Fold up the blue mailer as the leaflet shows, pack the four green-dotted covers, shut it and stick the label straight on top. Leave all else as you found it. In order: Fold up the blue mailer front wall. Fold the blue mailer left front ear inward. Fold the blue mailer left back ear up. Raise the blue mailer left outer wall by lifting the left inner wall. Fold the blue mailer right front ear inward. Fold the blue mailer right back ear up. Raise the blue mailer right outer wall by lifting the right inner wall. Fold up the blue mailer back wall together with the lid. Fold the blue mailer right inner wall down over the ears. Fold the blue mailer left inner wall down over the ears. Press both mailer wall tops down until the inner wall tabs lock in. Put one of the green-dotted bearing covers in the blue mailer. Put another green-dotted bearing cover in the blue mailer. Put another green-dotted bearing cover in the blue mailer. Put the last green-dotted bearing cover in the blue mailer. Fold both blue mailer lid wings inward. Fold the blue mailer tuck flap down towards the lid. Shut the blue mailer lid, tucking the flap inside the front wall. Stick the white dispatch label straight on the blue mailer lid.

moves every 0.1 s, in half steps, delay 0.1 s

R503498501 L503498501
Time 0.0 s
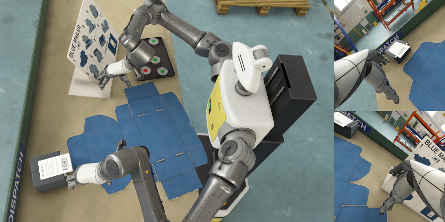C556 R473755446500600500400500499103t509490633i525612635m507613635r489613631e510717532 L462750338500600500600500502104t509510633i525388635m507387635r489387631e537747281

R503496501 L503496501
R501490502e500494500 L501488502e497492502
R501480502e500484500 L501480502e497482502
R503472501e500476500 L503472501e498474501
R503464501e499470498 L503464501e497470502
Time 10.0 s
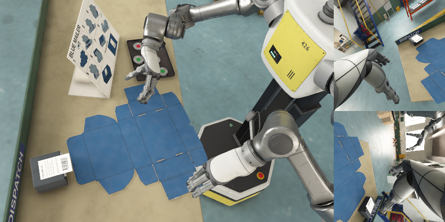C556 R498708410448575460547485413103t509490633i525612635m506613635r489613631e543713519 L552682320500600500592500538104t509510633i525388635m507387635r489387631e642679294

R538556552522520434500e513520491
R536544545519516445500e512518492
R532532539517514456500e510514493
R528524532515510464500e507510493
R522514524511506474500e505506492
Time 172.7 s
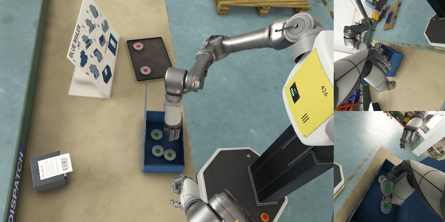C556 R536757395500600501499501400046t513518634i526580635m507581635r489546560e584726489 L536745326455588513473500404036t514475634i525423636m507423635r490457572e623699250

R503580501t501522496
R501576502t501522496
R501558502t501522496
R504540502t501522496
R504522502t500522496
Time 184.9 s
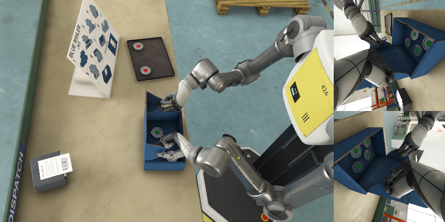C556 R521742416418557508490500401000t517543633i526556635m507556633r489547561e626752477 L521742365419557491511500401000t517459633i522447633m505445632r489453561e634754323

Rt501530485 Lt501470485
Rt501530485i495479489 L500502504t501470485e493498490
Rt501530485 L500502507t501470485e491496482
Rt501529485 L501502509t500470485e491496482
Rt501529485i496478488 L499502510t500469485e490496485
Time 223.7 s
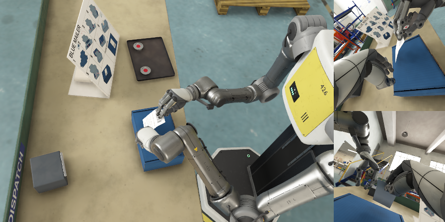C556 R522738402434554447445418485000t518545634i525557635m507556635r489546560e648757458 L511748372500600500557500418018t516466634i525433635m507432635r489457572e592729306

Rt499517493
R499502498500496500500t499517493
R492508495503492501500t499517493
R488514496503490501500t499517493
R489518498503492501500t498517493
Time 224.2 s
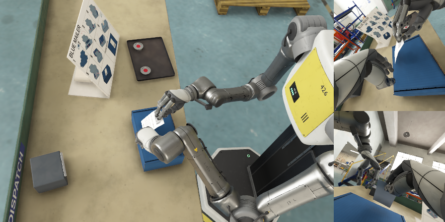C556 R521739401436554446446418482000t518545634i525557635m507556635r489546560e646757461 L511748372500600500557500418018t516466634i525433635m507432635r489457572e592729306

R496520498501494502500t498517493
R507520500t498517493
R517522504499500503500t498517493
R520524506t498517493
R520524506499500503500t498517493 L500500512
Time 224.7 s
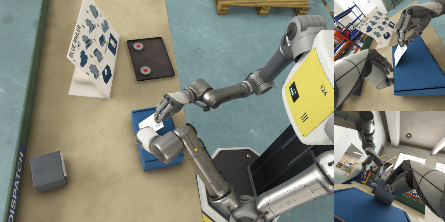C556 R521745401437553444447417480000t518545634i525557635m507556635r489546560e644756467 L511748372500600500557500418018t516466634i525433635m507432635r489457572e592729306

R519526504499500503500t498517493 L497502528
R518528505499500503500t498517493 L491506556
R517528504499500503500t498517493 L487510582
R515526505499500503500t498517493 L488512591
R512520504499500503500t498517493 L490510580e471482543
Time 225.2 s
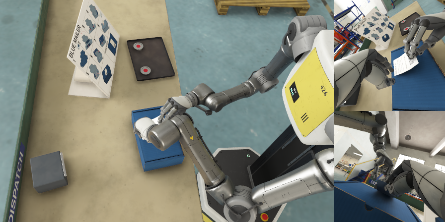C556 R526753402436552444449416481000t518545634i525557635m507556635r489546560e649755471 L509750386500600500557500418018t516466634i525433635m507432635r489457572e588728314

R508510502t498517493 L498516556e480484520
R503504498t498517493 L506524532e496498512
Rt498517493 L510532515e503504501
Rt498517493 L512534507e507506493
Rt498517493 L510528501e505504492
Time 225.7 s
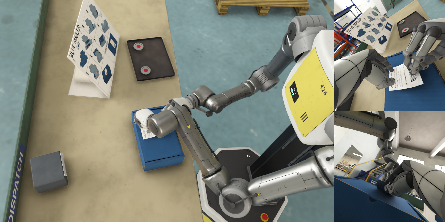C556 R527755403435551443450415481000t518545634i525557635m507556635r489546560e650755472 L509757397500600500557500418018t516466634i525433635m507432635r489457572e585726320

Rt498517493 L506522498500498500500e501500490
Rt497517493 L503514498e497496492
Rt497517493i499493497 L503514498i500499500
Rt497517493
Rt497517493
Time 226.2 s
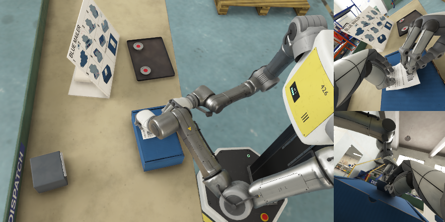C556 R527755403435551443450415481000t518545634i526557635m507556635r489546560e650754472 L509759398500600500558500418018t516466634i525433635m507432635r489457572e585726318

Rt497516494i498494498m499492496
Rt499507497i499497499m499496498 L502516496
Rt500499500i500500499m499500500 L502518496m501500501
Ri500501500m500501500 Li501499501
Lt500501500
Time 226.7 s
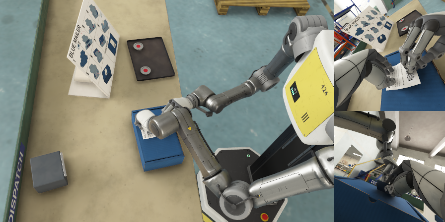C556 R527755403435551443450415481000t517544634i526558635m507556635r489546560e650755472 L509759398500600500558500418017t516466634i525433635m507433635r489457572e585726318

Rt500499500i500502501m501501500 L503520498i501498501
Rt500498500i500502500m500502500 Lm500498502
R500498500t499494500i500505500m500507500r500499502 Lt500500501
Rt499492500i500505500m500508500r500499505
Rt499491500i500504500m500506500r500499506 L502520496i500497501m500497502
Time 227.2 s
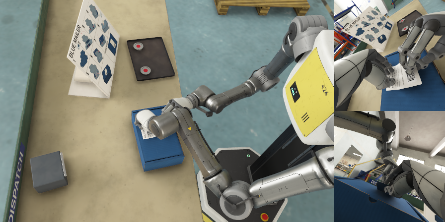C556 R527755403435551443450415481006t517540634i526562635m507562635r489546561e650755472 L509759398499600500558501418017t516467634i526434635m507434635r489457572e585726318

Rt499493500i500502500r500499506 Li500497501
Rr500499505 Lm500497501
Rm499500500r500499504e493500497
Rr500499503e493502493 Li500497500m500496501
Rt500500501e495504484 L502520496
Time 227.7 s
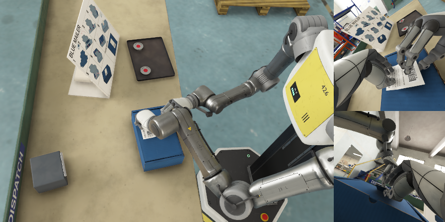C556 R527755402435551443450415481018t515531634i526565635m507566635r489544570e650755472 L509759398500600500558500418017t516466634i525433636m507433635r489457572e585726318

Rt500501500e498506475 Li501497500
Rt500502500e501508464
Rt500502500e504510447
Rt500502500e508510435
R503500501t500502500e510510434 Li500499501m500496502
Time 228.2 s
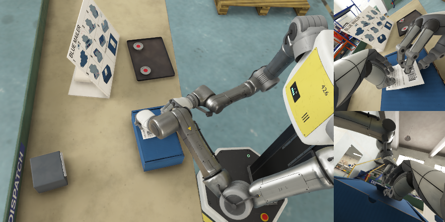C556 R527755403435551443450415481016t516533634i526565635m507566635r489543571e650755472 L509759398500600500558500418018t516466634i526431635m507433635r489457572e585726318

Rt500502500e512512433
R512490492e502504456 Lt500502500
R511492498e493498481 Lt500502500
R506500501e486498493 Lt500503500
R506500501e485498495 Li500500501
